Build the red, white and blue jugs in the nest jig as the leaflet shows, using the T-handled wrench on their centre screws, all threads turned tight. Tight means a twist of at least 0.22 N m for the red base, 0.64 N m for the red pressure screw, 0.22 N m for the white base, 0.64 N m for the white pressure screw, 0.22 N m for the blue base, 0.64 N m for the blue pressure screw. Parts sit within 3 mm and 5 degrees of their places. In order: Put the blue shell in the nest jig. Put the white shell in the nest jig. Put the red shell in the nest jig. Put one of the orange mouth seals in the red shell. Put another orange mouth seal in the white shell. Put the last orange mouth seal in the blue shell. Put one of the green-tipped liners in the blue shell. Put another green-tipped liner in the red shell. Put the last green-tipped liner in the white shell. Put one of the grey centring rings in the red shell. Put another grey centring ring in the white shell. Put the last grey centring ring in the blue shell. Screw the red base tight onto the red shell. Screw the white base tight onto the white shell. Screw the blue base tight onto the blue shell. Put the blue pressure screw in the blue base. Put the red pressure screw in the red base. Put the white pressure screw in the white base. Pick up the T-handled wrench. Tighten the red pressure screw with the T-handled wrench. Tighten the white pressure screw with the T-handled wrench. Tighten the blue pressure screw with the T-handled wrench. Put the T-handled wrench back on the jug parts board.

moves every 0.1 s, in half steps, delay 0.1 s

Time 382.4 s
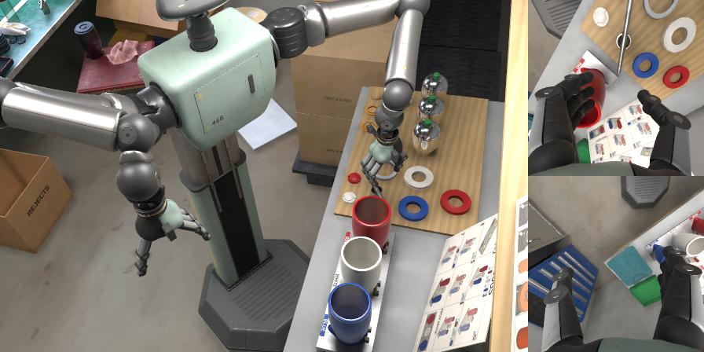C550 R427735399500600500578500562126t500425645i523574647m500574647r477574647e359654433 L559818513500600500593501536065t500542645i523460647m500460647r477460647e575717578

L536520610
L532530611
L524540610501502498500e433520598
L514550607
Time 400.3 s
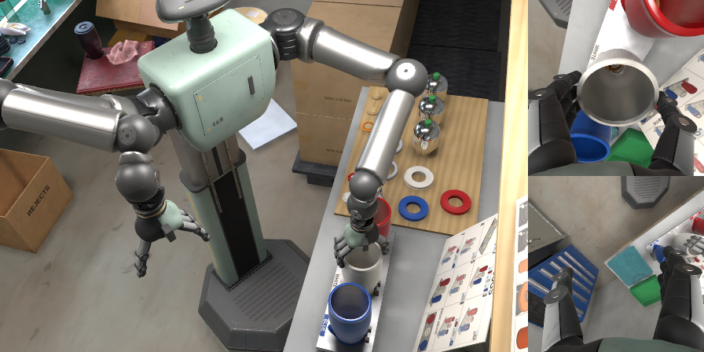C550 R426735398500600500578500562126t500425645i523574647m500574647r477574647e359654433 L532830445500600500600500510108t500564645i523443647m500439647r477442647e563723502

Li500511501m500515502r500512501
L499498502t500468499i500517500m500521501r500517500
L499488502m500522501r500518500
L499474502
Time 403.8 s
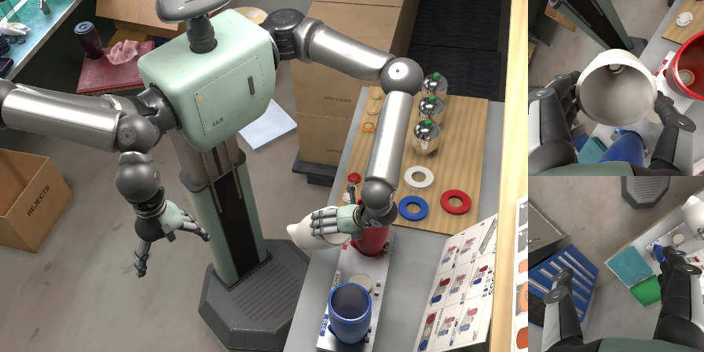C550 R426735398500600500578500562126t500425645i523574647m500574647r477574647e359654433 L515814460452579539588543519106t500563645i523444647m500439647r477443647e559717496

L496494511514502509500e472496470
L496492511520504510500e458490453
L499490510524504512500e446494445
Re506496495 L496488511525504514500e437498442
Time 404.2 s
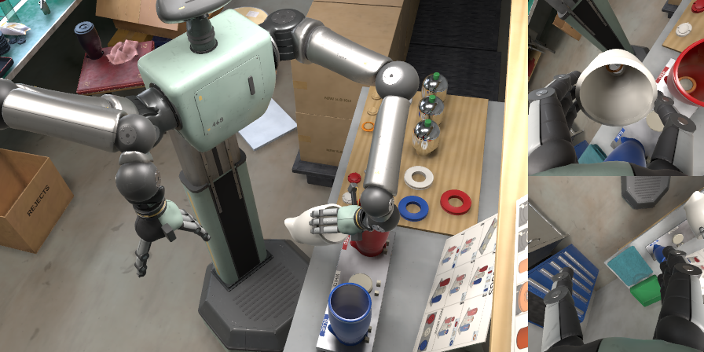C550 R426735398500600500578500562126t500425645i523574647m500574647r477574647e360655434 L514813461449571549586546522106t500563645i523444647m500439647r477443647e551716488

L496486511523502514500e430498442
L496490511520502510500e432500451
L497496510515502507500e448508460
L500494506507502504500
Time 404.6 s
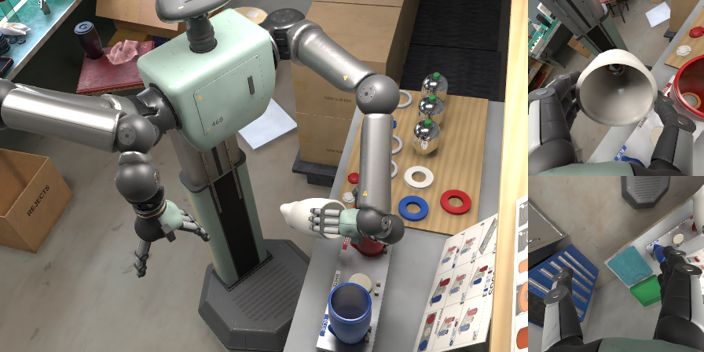C550 R426735398500600500578500562126t500425645i523574647m500574647r477574647e359654433 L513811463444557560582550529106t500563645i523444647m500439647r477443647e539716478

hold
L500498506
hold
Lt500467500i500514500
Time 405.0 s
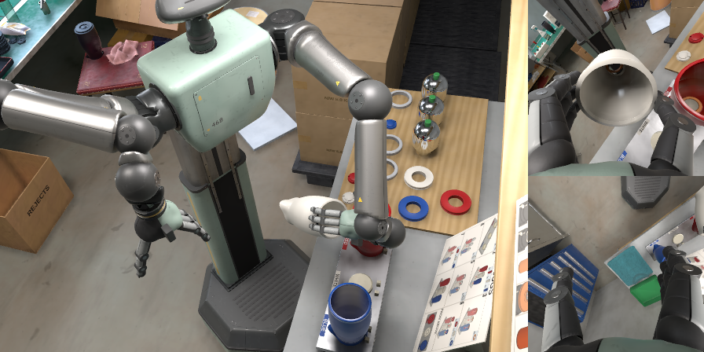C550 R426735398500600500578500562126t500425645i523574647m500574647r477574647e359654433 L513811463444556561581550529106t500563645i523444647m500439647r477443647e538716478

hold
hold
hold
L499504502491500495500
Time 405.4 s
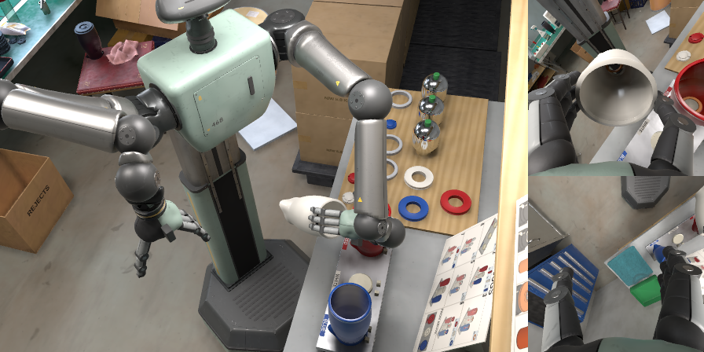C550 R426735398500600500578500562126t500425645i523574647m500574647r477574647e359654433 L513811463444556561582550529106t500563645i523444647m500439647r477443647e538716478

L502508501482498490500
L504508499475496488500
L506508495471496485500
L505508491471494485500
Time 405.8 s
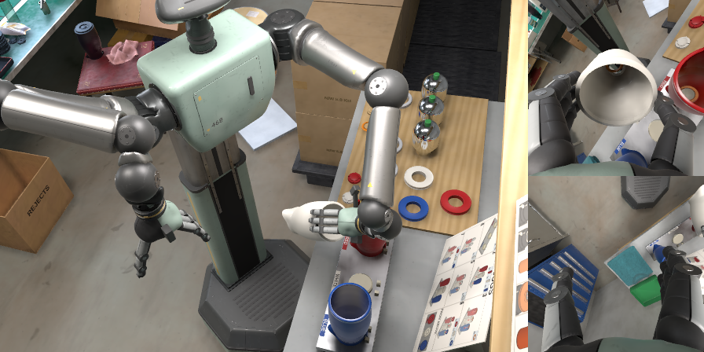C550 R427735398500600500578500562126t500425645i523574647m500574647r477574647e359654433 L514813462449571549586546522106t500563645i523444647m500439647r477443647e552715489

L506508487471496485500
L513512485474498481500
L521516481478498476500
L525518481479498474500
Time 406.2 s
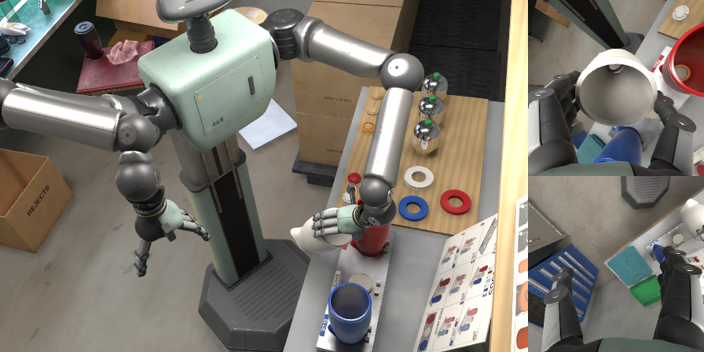C550 R426735398500600500578500562126t500425645i523574647m500574647r477574647e359654433 L517817458460585534592537516106t500562645i523444647m500439647r477443647e559714496

L528516479479500474500
L529514480477500474500
L529510480477500474500
L530508478477500474500
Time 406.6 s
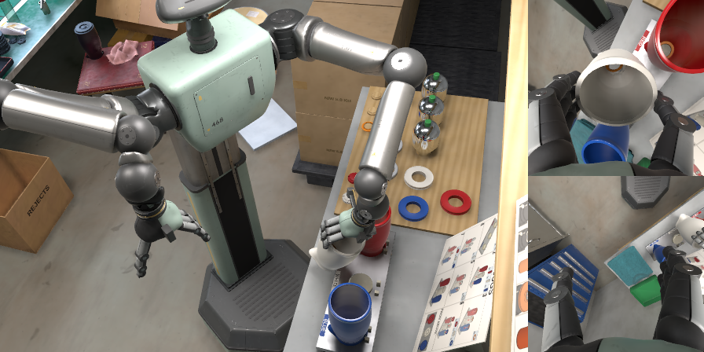C550 R426735398500600500578500562126t500425645i523574647m500574647r477574647e359654433 L524821452478596518597520512106t500562645i523444647m500439647r477443647e561711499

L532506479479500474500
L529504480480500477500
L525500481481500479500
L518498489486500485500
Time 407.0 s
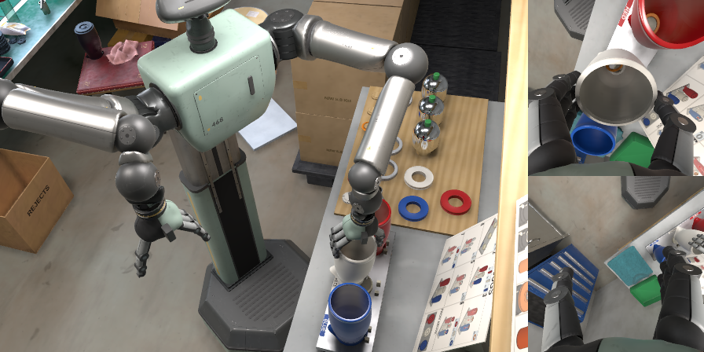C550 R426735398500600500578500562126t500425645i523574647m500574647r477574647e359654433 L531822446496600504599504510106t500562645i523444647m500439647r477443647e562710500

L509498497492500491500
hold
hold
L499498502
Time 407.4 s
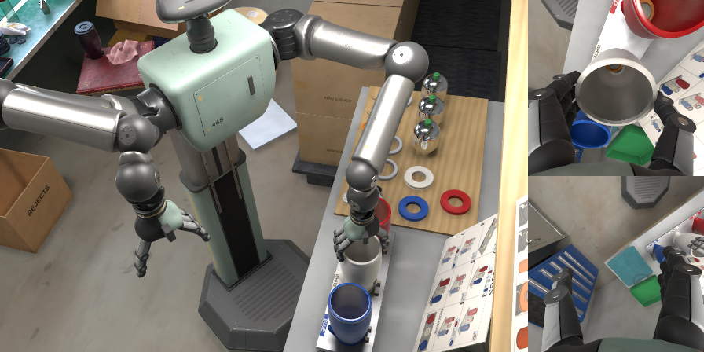C550 R426735398500600500578500562126t500425645i523574647m500574647r477574647e359654433 L532822445500600500600500510106t500562645i523443647m500439647r477443647e562709500

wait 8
Li500515501m500522502r500515501
hold
L501502503
L503506503
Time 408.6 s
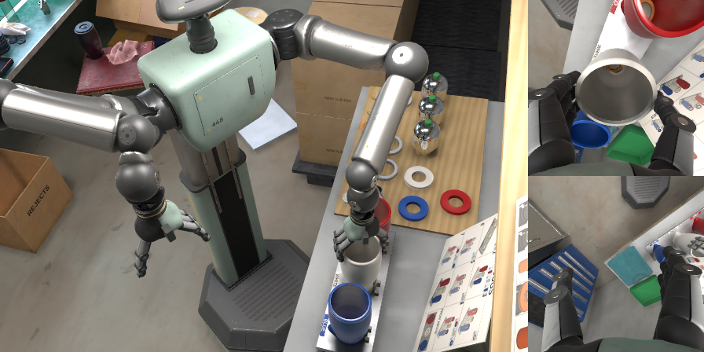C550 R426735398500600500578500562126t500425645i523574647m500574647r477574647e359654433 L532822445499600500600500510106t500562645i523444647m500439647r477443647e562709500

L504508501498498499500
L504510501
L503510503
L501508503
